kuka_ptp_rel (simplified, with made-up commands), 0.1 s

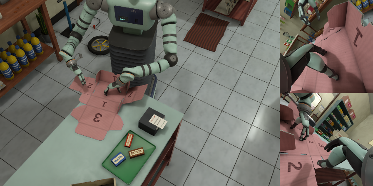R joints 23 29 -2 104 83 -72 -6, 532 -189 889, 26 34 -91, 67 61 42, 41, tips 13 13 104, 18 66 105, 4 67 105. L joints 56 29 -52 85 79 -65 7, 515 -1 813, 1 -2 -100, -43 90 -2, 78, tips 12 6 105, 18 -86 105, 4 -85 104. Torso joints 237. Base. Camera 1463 382 2180, -58 -13 -80, -23 97 2

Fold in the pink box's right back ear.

R: PTP_REL {A1 0.55, A2 -0.68, A3 0.39, A4 -2.80, A5 1.40, A6 1.47, A7 -4.06}
R: GRIP(43.6)
L: PTP_REL {A1 0.01, A2 -0.02, A3 0.00, A4 -0.05, A5 0.02, A6 0.01, A7 -0.03}
L: GRIP(80.6)
